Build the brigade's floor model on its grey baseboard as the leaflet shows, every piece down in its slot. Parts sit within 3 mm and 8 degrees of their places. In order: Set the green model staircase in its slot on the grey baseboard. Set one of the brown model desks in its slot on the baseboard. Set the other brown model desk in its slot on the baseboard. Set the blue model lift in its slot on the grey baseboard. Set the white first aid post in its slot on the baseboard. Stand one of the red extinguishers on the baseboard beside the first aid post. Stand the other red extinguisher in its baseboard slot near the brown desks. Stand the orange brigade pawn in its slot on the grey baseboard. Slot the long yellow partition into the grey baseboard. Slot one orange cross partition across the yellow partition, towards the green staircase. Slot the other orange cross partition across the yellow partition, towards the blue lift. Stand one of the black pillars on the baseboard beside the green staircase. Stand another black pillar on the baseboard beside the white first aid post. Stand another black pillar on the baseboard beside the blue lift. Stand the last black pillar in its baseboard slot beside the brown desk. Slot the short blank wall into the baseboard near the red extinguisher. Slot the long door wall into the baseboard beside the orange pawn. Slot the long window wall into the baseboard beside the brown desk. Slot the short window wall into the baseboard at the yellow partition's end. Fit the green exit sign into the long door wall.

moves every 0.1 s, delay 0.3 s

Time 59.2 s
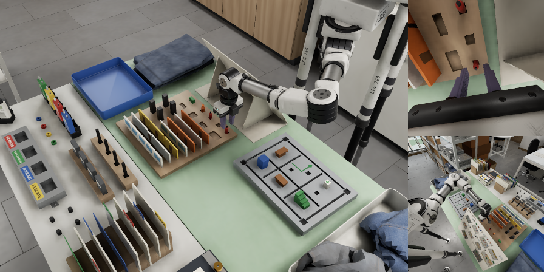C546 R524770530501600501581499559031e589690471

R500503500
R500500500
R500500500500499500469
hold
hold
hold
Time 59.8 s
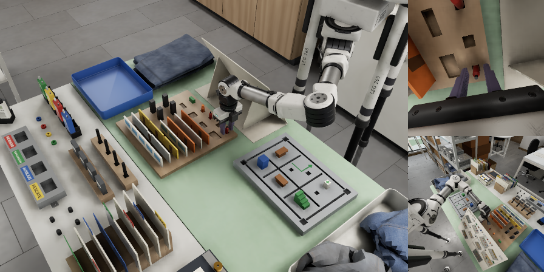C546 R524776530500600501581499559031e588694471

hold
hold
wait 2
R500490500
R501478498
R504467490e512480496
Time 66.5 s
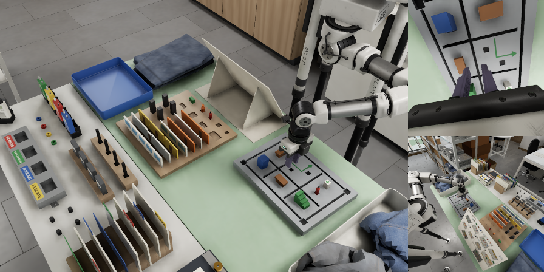C546 R575757473500600500582500557030e665682476

R457500536
R457500536e445502489
R458500536e446502492
R459500537500499500500e444502496
R459500538e445503499
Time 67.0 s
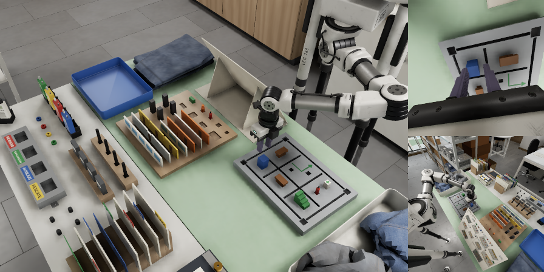C546 R553758491500600500582500558030e641684467

R460500539e444503503
R462500541e445502507
R464500543e447502510
R466500544e449503513
R468499545501499501500e451505516
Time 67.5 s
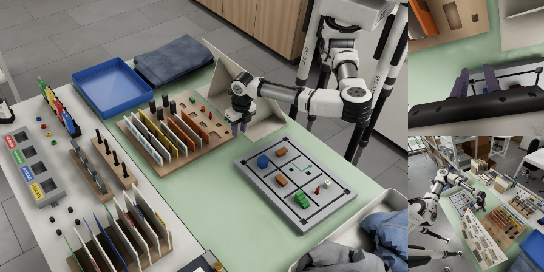C546 R532758510501600500581499558030e611685466

R471500547e451504520
R474500547e455503521
R478500546e458502523
R483501541
R488503534
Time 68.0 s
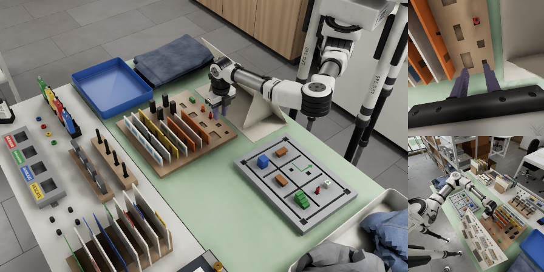C546 R515758534501600501581499559030e584686473

R493506523
R496509514
R498507506
hold
hold
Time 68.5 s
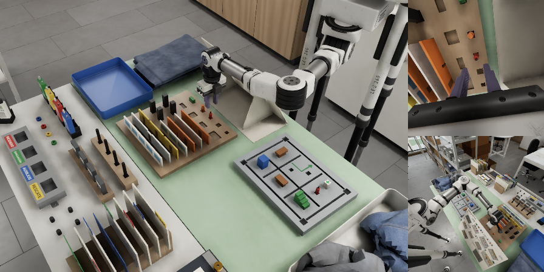C546 R508760551500600500581499559030e567688483

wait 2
R500511500
R500522500e498509501
R501530500e497511502
R500530499
R500525500
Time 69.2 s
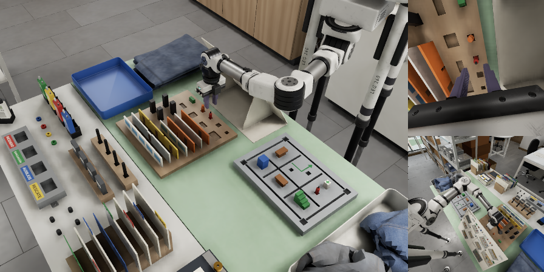C546 R508762552500600501581500559030e566690484

R499517500
R500510500
R500503500499500500500
hold
R500499500500500500470
